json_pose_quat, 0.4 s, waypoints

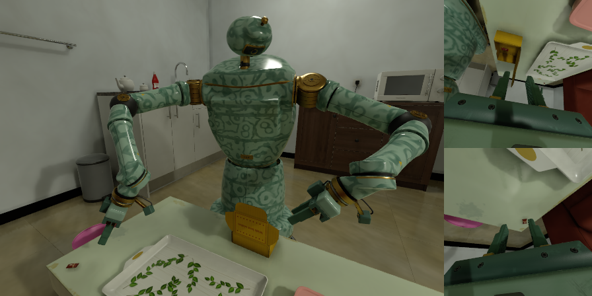R 673 -319 85, 26 -41 -87, 84 55 -1, 42. L 526 218 175, -15 -69 -71, 98 -21 0, 34. Base. Camera 1045 196 495, -91 -33 -26, -34 94 -1
{"right": {"position": [0.673, -0.319, 0.085], "rotation": [0.219, 0.460, 0.851, -0.124], "gripper": 0.042}, "left": {"position": [0.526, 0.218, 0.175], "rotation": [0.240, 0.718, 0.582, -0.296], "gripper": 0.034}, "base": [0.000, 0.000, 0.000]}

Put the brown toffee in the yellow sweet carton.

{"right": {"position": [0.726, -0.371, 0.052], "rotation": [0.233, 0.497, 0.824, -0.138]}}
